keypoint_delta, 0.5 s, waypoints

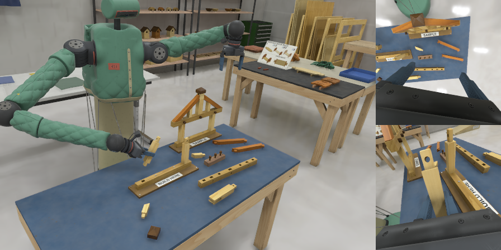R -131 803 1283, 76 48 44, 52 -4 -86, 27. L 269 398 1577, 0 100 0, 92 0 40, 110. Base. Camera 1651, 3 44 90, 100 -8 0

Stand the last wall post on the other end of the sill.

R470513478576424385529427425 L500500500 B500500500
